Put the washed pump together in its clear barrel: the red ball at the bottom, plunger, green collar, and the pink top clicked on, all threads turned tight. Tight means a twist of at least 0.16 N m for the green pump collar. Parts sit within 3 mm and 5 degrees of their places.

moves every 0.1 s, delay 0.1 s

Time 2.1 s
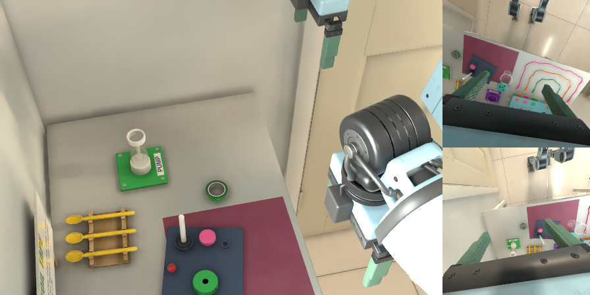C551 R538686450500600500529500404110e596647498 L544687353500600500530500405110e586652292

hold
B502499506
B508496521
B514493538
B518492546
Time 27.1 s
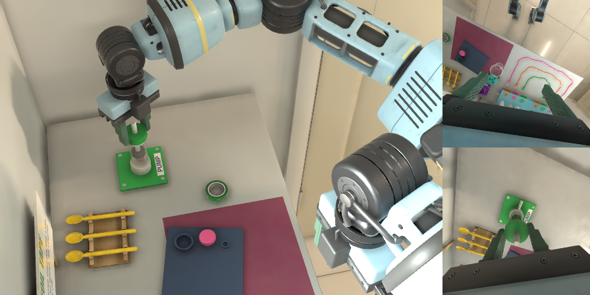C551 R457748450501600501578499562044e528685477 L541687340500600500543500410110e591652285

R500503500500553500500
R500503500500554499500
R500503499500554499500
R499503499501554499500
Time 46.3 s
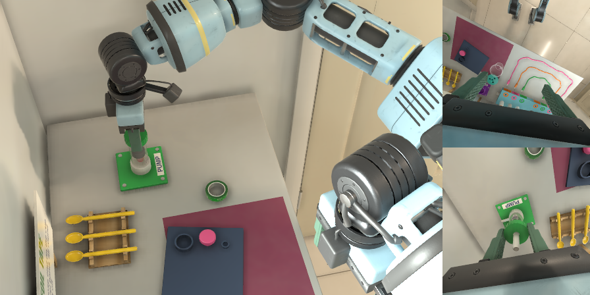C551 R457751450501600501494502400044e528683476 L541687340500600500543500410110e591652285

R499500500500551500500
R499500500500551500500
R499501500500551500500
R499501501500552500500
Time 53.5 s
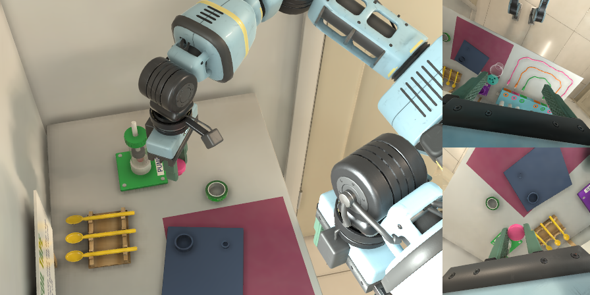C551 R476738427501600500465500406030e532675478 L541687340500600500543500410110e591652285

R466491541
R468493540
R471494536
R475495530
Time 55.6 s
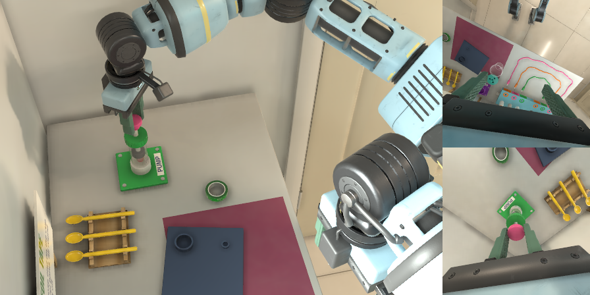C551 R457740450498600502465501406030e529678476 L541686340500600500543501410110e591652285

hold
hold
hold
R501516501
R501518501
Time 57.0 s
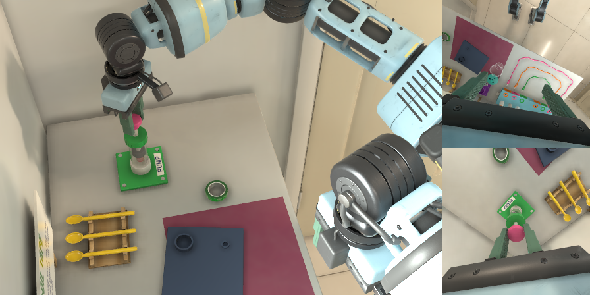C551 R457739450499600501465501406030e529678476 L540687340500600500543500410110e591652285

R501494500
hold
R500500501
hold
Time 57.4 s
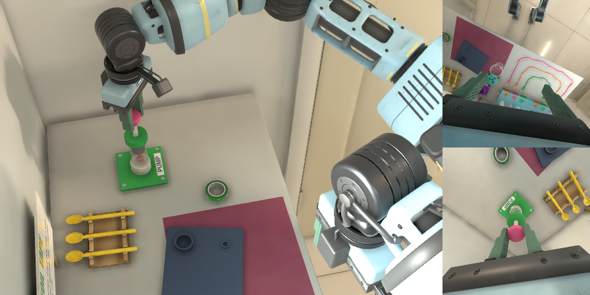C551 R457737450499600501465501406030e530677476 L540686340500600500543500410110e591652285

hold
R500503500
R500506500
R500508500
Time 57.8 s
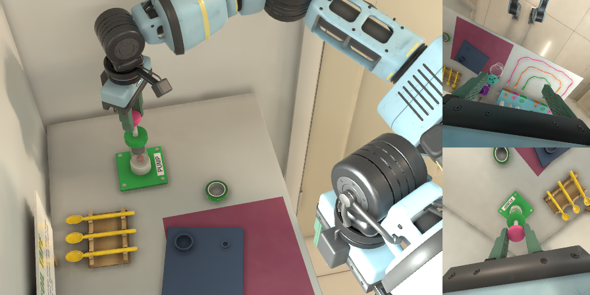C551 R457738450499600501465501406030e529678476 L541686340500600500543500410110e591652285

R500508501501500500520
hold
hold
hold
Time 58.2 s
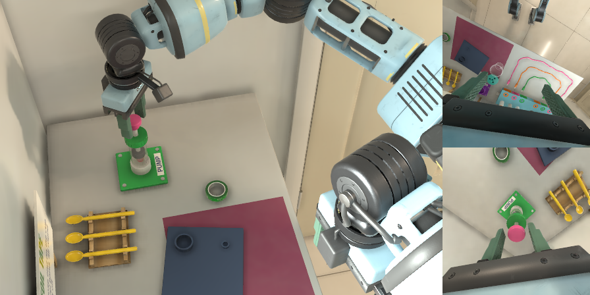C551 R457740450499600502465502406050e529678476 L541686340500600500543500410110e591652285

hold
R500496499
R501490499
R505483496e503497503
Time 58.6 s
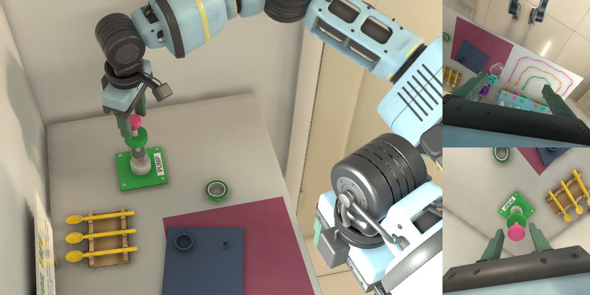C551 R457738450499600502465502406050e530677476 L540687340500600500543500410110e591652285

R510480490
R518483481
R526489473
R531493468
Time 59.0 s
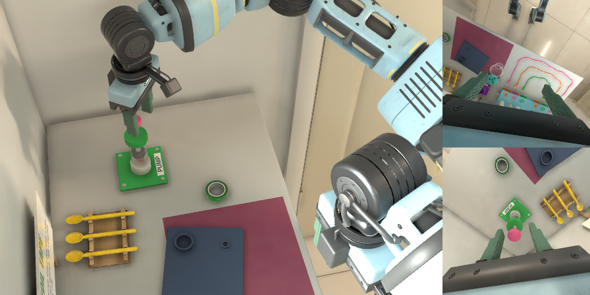C551 R464732443499600502465502406050e532675479 L541686340500600500543500410110e591652285

R532495467
R529496470
R525497475
R517498482
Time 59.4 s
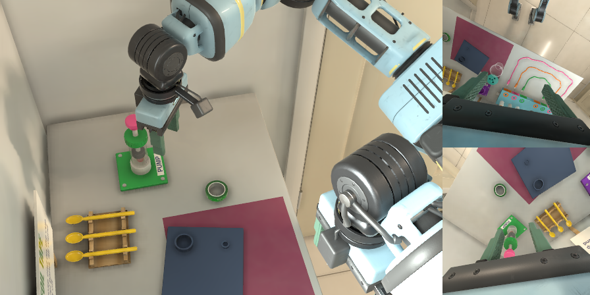C551 R477730430499600502465502407050e535672480 L541687340500600500543500410110e591652285

R510499489
R505500495
hold
hold
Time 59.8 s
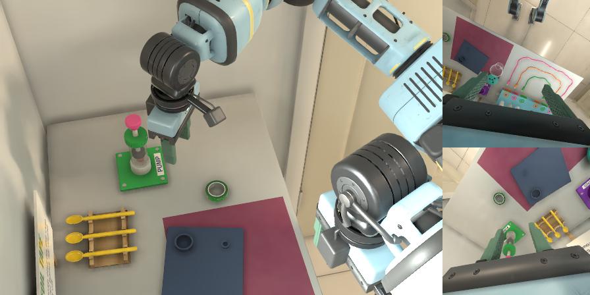C551 R480730427499600502465502406050e535672480 L541687340500600500543500410110e591652285

hold
hold
hold
hold
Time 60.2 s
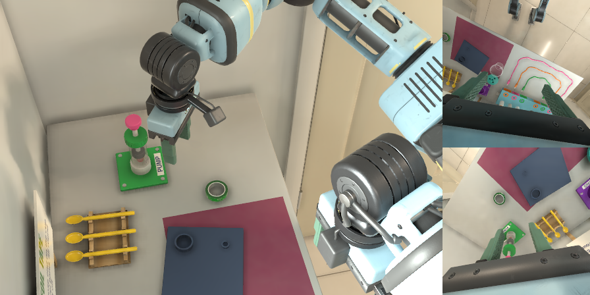C551 R480730427499600502465502406050e535672480 L541687340500600500543500410110e591652285

hold
hold
hold
hold
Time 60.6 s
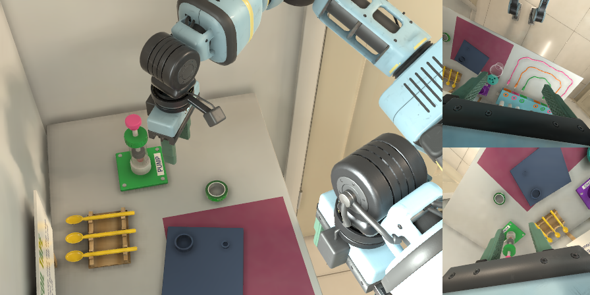C551 R480730427499600502465502406050e535672480 L541687340500600500543500410110e591652285

done
